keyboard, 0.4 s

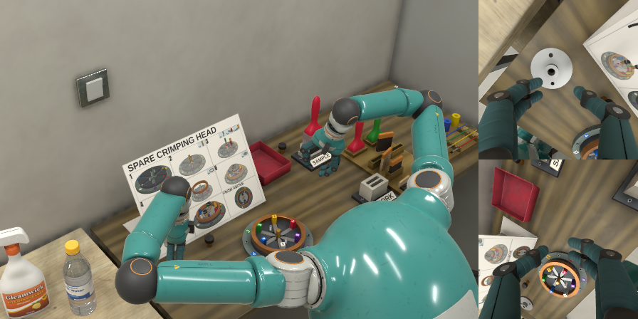R 239 1207 1483, -23 95 21, 90 29 -33, 30, tips 0 -24 145, 12 23 147, -12 23 146. L -133 1295 1205, -1 100 2, 12 -2 99, 48, tips 0 33 145, 12 -32 147, -12 -32 147. Base. Camera 2172, 1 63 78, 100 -2 0

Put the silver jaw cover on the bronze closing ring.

L> a14 f23 s9 k1 q4
